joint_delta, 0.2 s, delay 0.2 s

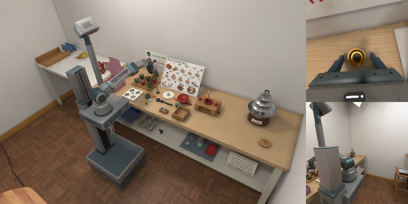R joints -75 75 40 52 -59 42 -145, 53 786 818, 4 44 -90, 99 -10 -1, 82. Torso joints 519. Base. Camera 1269 -777 2069, -49 59 -64, 82 57 -10

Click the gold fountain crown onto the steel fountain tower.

R494511500485500500496500 B500500500
